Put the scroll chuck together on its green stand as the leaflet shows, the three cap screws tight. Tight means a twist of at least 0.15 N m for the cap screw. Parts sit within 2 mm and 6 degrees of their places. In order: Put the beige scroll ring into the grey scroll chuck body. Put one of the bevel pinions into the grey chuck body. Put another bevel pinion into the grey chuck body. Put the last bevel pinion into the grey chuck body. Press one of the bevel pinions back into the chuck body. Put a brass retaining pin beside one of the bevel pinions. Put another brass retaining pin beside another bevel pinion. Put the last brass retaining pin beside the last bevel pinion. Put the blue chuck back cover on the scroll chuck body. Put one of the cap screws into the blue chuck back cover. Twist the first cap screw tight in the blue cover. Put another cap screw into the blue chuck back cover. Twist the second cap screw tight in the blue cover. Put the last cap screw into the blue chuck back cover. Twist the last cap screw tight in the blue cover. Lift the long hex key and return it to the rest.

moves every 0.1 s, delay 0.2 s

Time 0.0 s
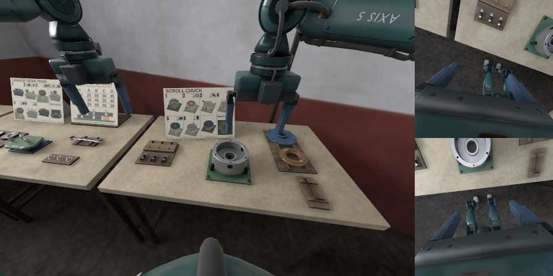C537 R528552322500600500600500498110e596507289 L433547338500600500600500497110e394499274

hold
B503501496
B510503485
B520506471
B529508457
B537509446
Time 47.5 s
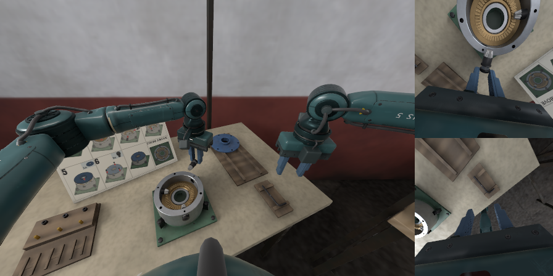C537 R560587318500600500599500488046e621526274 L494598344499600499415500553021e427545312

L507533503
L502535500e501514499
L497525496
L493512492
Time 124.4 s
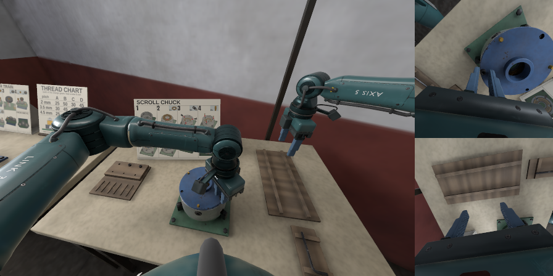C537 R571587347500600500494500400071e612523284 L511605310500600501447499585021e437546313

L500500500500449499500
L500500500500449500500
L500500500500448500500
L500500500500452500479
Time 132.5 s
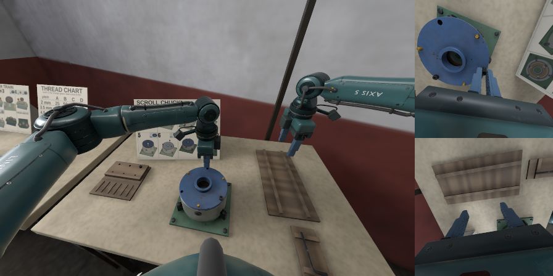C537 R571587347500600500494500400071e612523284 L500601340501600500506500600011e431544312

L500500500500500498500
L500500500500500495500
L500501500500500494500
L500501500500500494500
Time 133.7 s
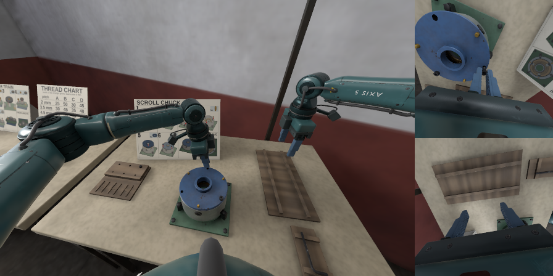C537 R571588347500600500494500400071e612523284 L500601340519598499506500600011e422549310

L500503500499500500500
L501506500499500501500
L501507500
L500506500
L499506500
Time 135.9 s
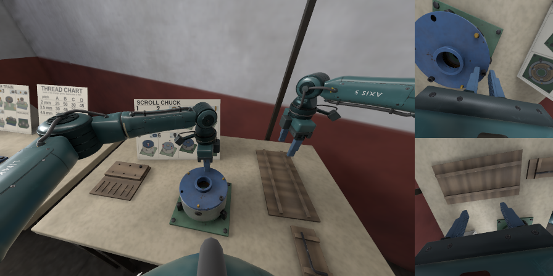C537 R571588347500600500494500400071e612523284 L501605340502600500506500600021e431547312

hold
hold
hold
L500500499500500500479
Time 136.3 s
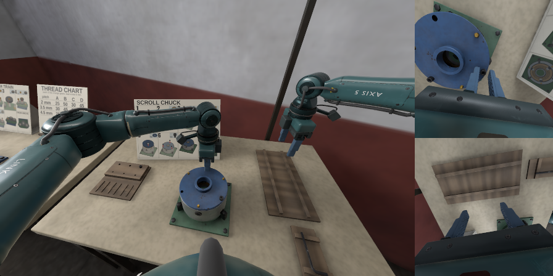C537 R571588347500600500494500400071e612523284 L501605341500600500506500600021e432547312

hold
L499501500
hold
hold
L499502501
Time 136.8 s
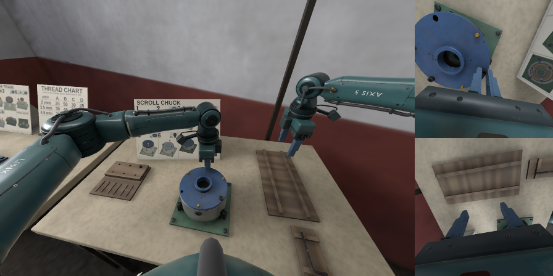C537 R571587347500600500494500400071e612523284 L501604340500600500506500600011e432547313

L499503501
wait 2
L499503501500524500500e499497500
L499503501500548500500
L499503501500556500500
L499503501500557500500
L499503501500557500500e500500500
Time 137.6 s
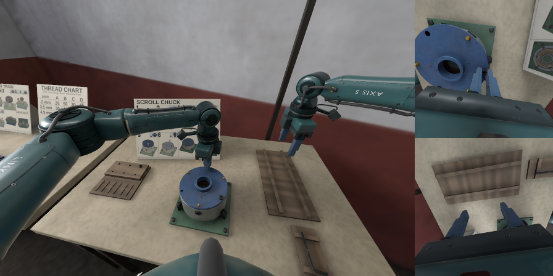C537 R571587347500600500494500400071e612523284 L501604340500600500550500587011e431546313

L499503501500557500500
L500503501500557500500
L500503501500557500500e500498500
L500503501500557500500
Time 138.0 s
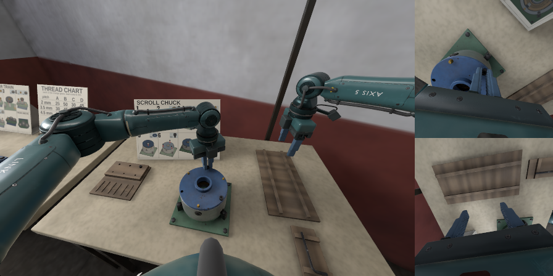C537 R571587347500600500494500400071e612523284 L501605340500600500598500519011e431547313

L500503501501558500500
L500503501501557500500
L500503501500557500500
L500503501500557500500e500499500
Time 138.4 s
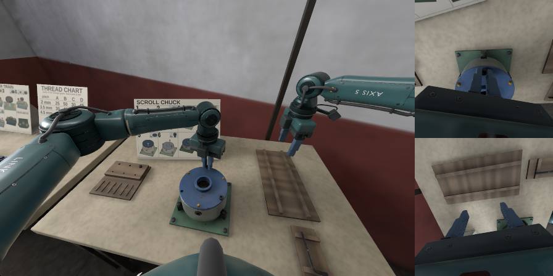C537 R571587347500600500494500400071e612523284 L501604340500600500579500438011e431546313

L500503501500558500500
L500503501500557500500
L500503501500557500500
L500503501500558500500e500498500
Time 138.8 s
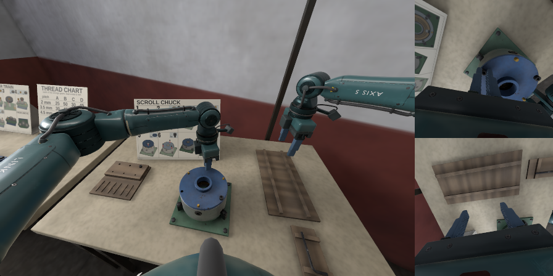C537 R571587347500600500494500400071e612523284 L501604340500600500515500401011e431546313

L500503501500558500500
L500503500500557500500
L500502500500557499500
L500502500500557499500e499499500
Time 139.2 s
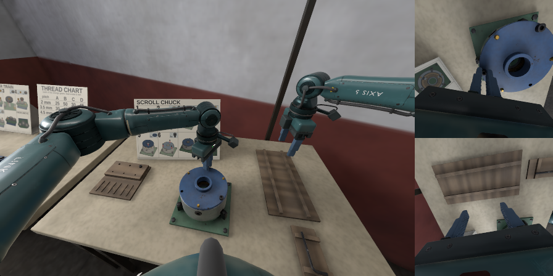C537 R571587347500600500494500400071e612523284 L501604340500600499435499424011e432546313

L500501500500557500500
L500500500500557500500
L500499500500558500500
L500497500500557500500e500497500
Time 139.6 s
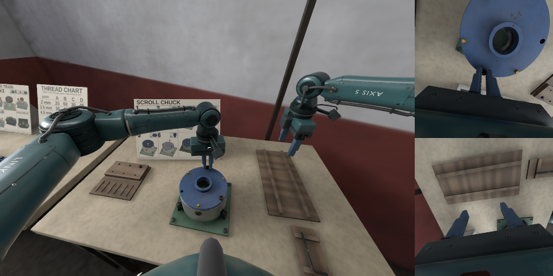C537 R571587347500600500494500400071e612523284 L501604340500600500400500499011e432546312

L500496500500553500500
L500496500500533500500
hold
hold
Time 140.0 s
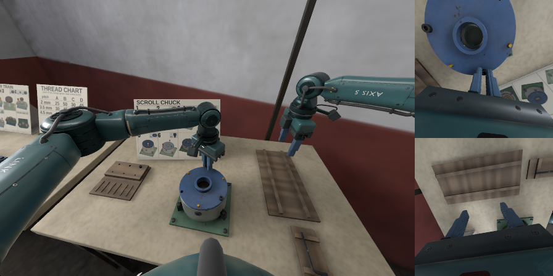C537 R571587347500600500494500400071e612523284 L501605340500600499433500575011e432546312

hold
L499496500501500500510
L499496500501500500509
L500499500500500500500
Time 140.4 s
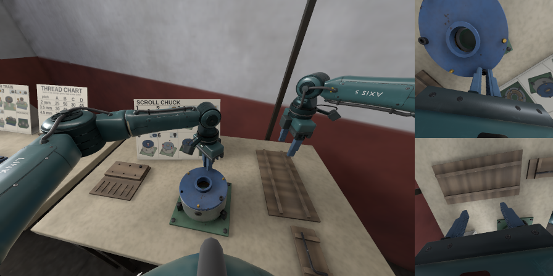C537 R571587347500600500494500400071e612523284 L501605340500600499441500581011e432546312

hold
L500502500499487500500
L500501499500464500500e499498500
L500501499500448500500
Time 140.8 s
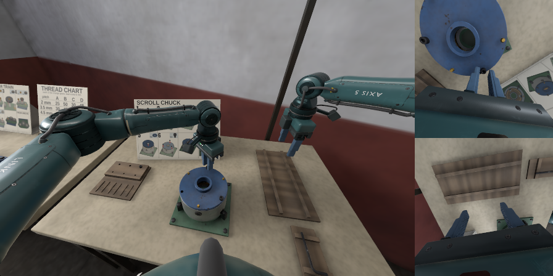C537 R571588347500600500494500400071e612523284 L501604341500600500441500581020e432546312

L500501500500443500500
L500502500500442500500
L500502500500442500500e499498500
L500501500500441500500
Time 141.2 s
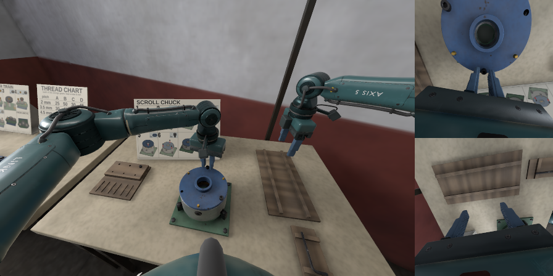C537 R571587347500600500494500400071e612523284 L501604340500600500401500514020e431546312

L500500500500441500500
L500501500499442500500
L500501500499442500500e500499500
L500500500500442501500
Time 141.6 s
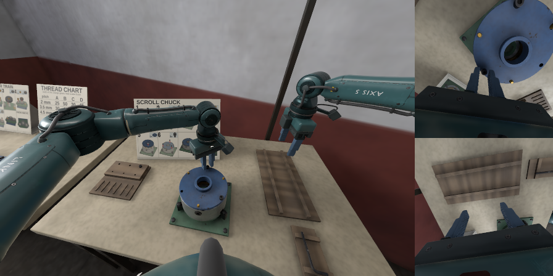C537 R571587347500600500494500400071e612523284 L501604340500600500420500441020e431546312

L500499500500443501500
L500500500500442500500e499498500
L500500500500442500500
L500500500500442500500
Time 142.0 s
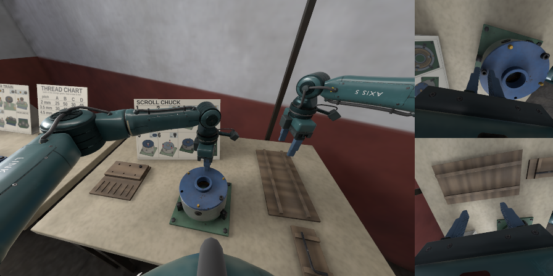C537 R571587347500600500494500400071e612523284 L501604340500600500494500400020e432546312

L500500500500442500500
L500500500500442500500e499498500
L500500500500442500500
L500500500500442500500
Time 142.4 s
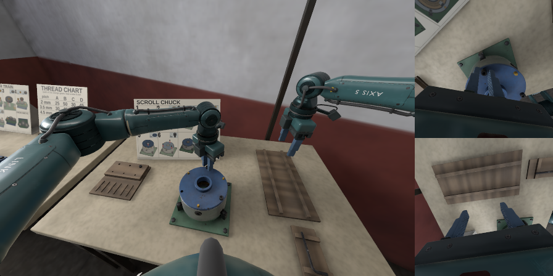C537 R571587347500600500494500400071e612523284 L501604340500600500581500441020e432545312

L500500500500442500500
L500500500500442500500e499497500
L500500500500442500500
L500500500500442500500
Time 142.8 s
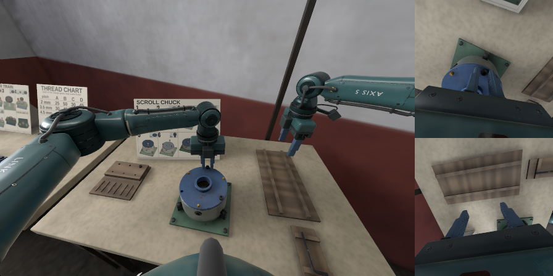C537 R571587347500600500494500400071e612523284 L501604340500600500599500514020e432546312

L500501500500442500500
L500500500500455500480e499498500
L500499500500479500500
L500499500500495500500
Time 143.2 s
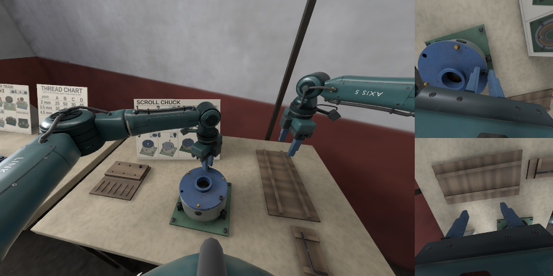C537 R571587347500600500494500400071e612523284 L501604340500600500552500585020e432546312

hold
hold
hold
L500500500500524500500
L500500500500549500500
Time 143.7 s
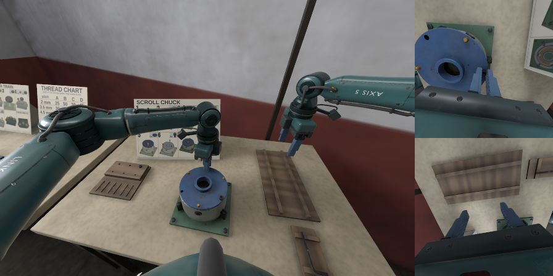C537 R571587347500600500494500400071e612523284 L501604340500600500535500594011e432545312

L500500500500558500500
L500500500500558499500e499499500
L500500500500558499500
L500499500500558500500
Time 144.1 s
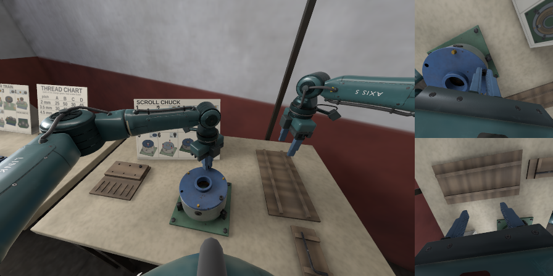C537 R571587347500600500494500400071e612523284 L501604340500600500581500559011e432546312

L500499500500558500500e500499500
L500499500500558500500
L500499500500558500500
L500499500500558500500e500498500
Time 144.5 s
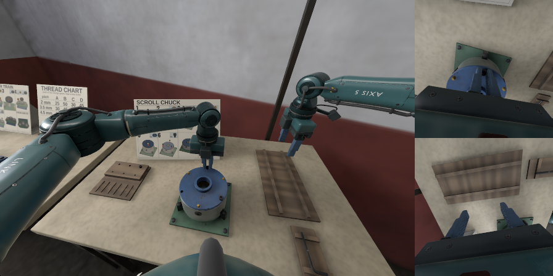C537 R571587347500600500494500400071e612523284 L501605340500600500597499475011e431546312

L499499500501558500500
L499499500501558500500
L499499500500558500500
L499499501500558500500e500499500
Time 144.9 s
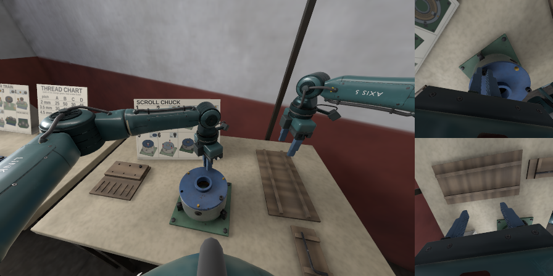C537 R571587347500600500494500400071e612523284 L501604340500600500542500409011e431546312

L499499501500558500500
L499499501501558500500e499496500
L499499501501557500500
L499499501501558500500
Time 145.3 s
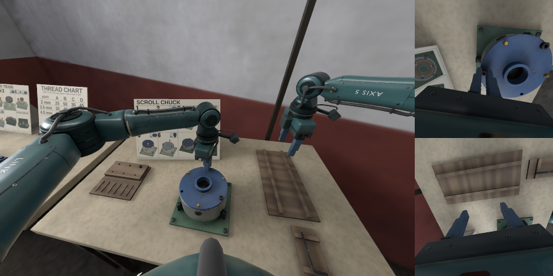C537 R571587347500600500494500400071e612523284 L501605340500600499456499410011e431546312

L499499501501558500500
L500499501501558500500e500498500
L500499501500558500500
L500499501500558500500
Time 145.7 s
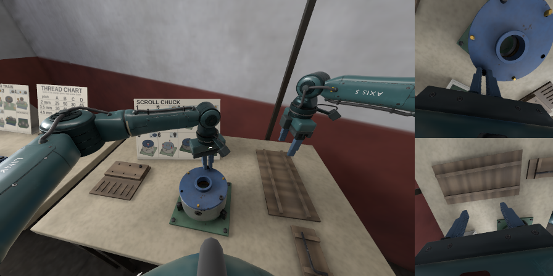C537 R571587347500600500494500400071e612523284 L501604340500600499403500476011e431546312

L500499501501558500500e499497500
L500499501501554499510
L500499501500534499509
L500500500500512500500
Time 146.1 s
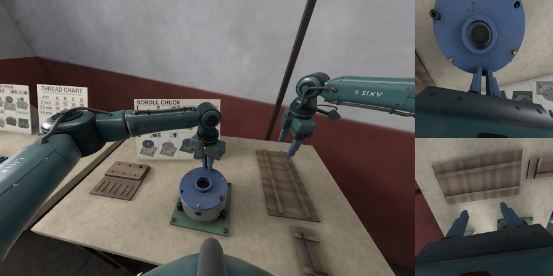C537 R571587347500600500494500400071e612523284 L501605340500600500420500560011e432546312

hold
hold
hold
L500500500500476500500
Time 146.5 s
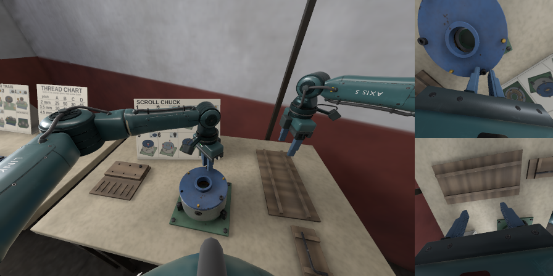C537 R571587347500600500494500400071e612523284 L501604340500600500441500581020e431546312

L500500500500453500500
L500500500500445500500e500500500
L500500500500444500500
L500501500500445500500e500499500
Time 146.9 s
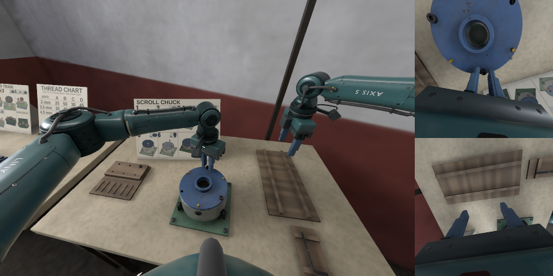C537 R571587347500600500494500400071e612523284 L501604340500600500407500537020e431546312

L500501500500445500500
L500500500500444500500
L500500500499444500500e500499500
L500500500499444500500
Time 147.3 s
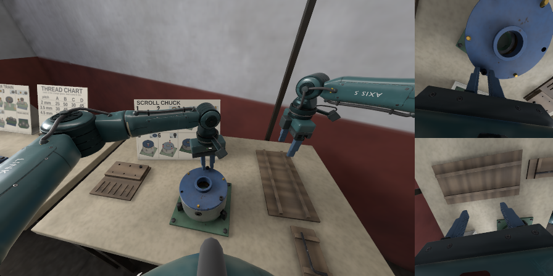C537 R571588347500600500494500400071e612523284 L501605340500600500410500455020e431547312

L500500500500445500500
L500500500500445500500e501498501
L500500500500444501500
L500500500500444500500
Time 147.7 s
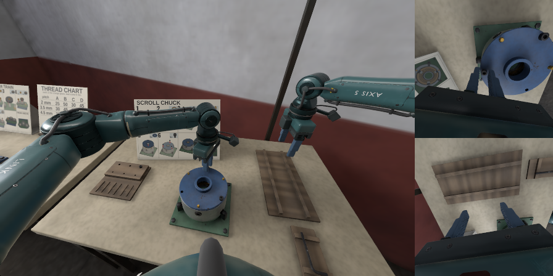C537 R571588347500600500494500400071e612523284 L501605340501600500463500407020e431547312

L500500500500445500500
L500500500500444500500e500498500
L500500500500445500500
L500500500500445500500
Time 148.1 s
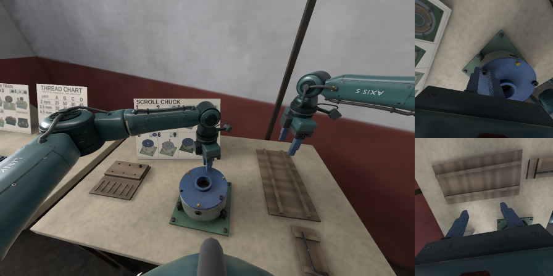C537 R571587347500600500494500400071e612523284 L501604340500600500546500411020e431546312

L500500500499444500500e500500500
L500500500500444500500
L500500500500444500500
L500500500500445500500e500500500
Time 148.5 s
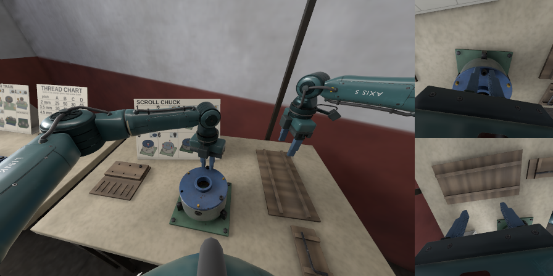C537 R571587347500600500494500400071e612523284 L501605340500600500599500486020e432546312

L500500500500445500500
L500500500500445500500e499498500
L500500500500444500500
L500499500500444500500
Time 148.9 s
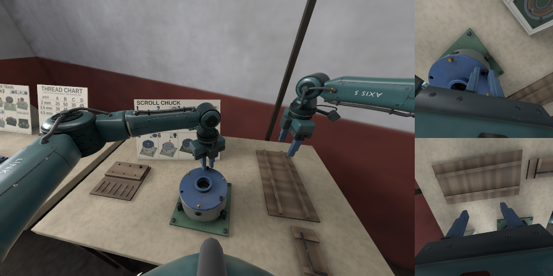C537 R571588347500600500494500400071e612523284 L501605340500600500583500555020e432546312

L500500500500448500480
L500500500500468500500e500499500
L500500500500489500500
hold
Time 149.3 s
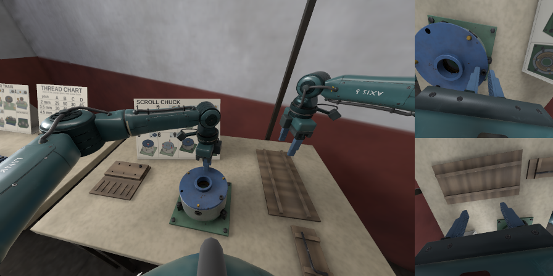C537 R571587347500600500494500400071e612523284 L501604340500600500520500598015e431546312

L500500501500500500500
hold
hold
L500500501500524500500
L500500501500547500500
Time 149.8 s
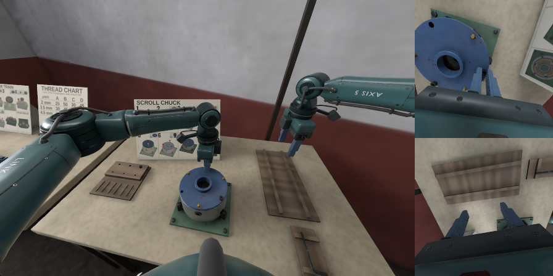C537 R571588347500600500494500400071e612523284 L501605340500600499516501599011e432546312

L500500501500555500500e500498500
L500500501500556500500
L500500500500556499500
L500500500500556499500e499499500
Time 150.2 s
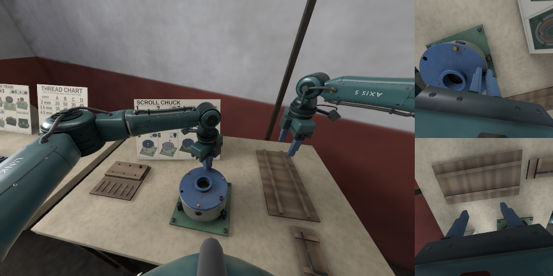C537 R571587347500600500494500400071e612523284 L501605340500600499573501568011e432546312

L500500500500556500500
L500500500501555500500
L500500500500555500500
L500500500500556500500e500498500
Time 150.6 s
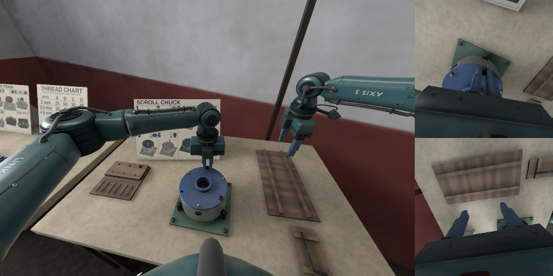C537 R571587347500600500494500400071e612523284 L501605340500600500599500490011e432546312

L500500500500556500500
L500500500500555500500
L500500501500555500500
L500500501500556500500e500497500
